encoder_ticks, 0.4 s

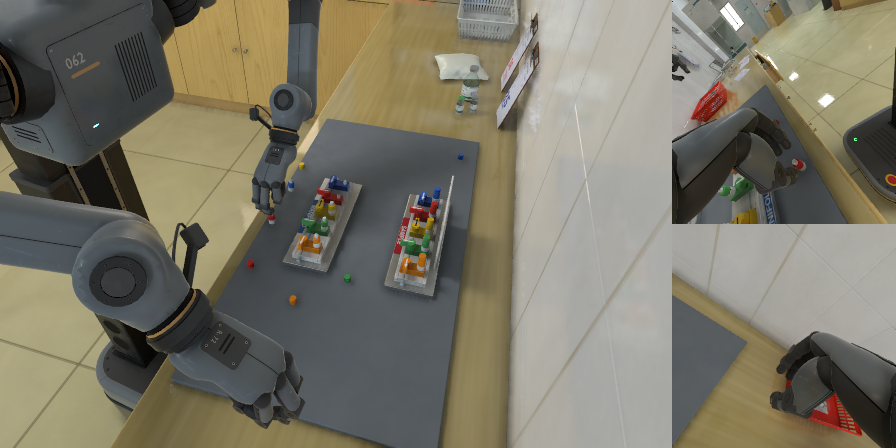R joints 99 94 -112 114 72 -37 49, 610 -352 251, 1 1 -100, 100 3 1, 28, tips 17 24 123, 25 68 125, 6 69 124, -13 40 67. L joints 89 79 -135 126 -39 10 93, 332 121 72, 0 0 -100, -8 100 0, 28, tips 17 -25 123, 26 -69 124, 6 -69 125, -13 -40 67. Torso joints 701. Base. Camera 786 -546 755, -29 66 -69, 92 40 0
3176,3119,773,3340,2867,1621,2608,28,17,24,123,25,68,125,6,69,124,-13,40,67,3059,2945,514,3484,1600,2157,3102,28,17,-25,123,26,-69,124,6,-69,125,-13,-40,67,701,0,0,2048

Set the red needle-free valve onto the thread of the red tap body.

3177,3120,773,3341,2867,1620,2607,28,17,24,123,25,68,125,6,69,124,-13,40,66,3048,2957,518,3491,1550,2140,3161,28,17,-25,123,25,-69,124,6,-69,124,-13,-40,66,700,0,0,2048
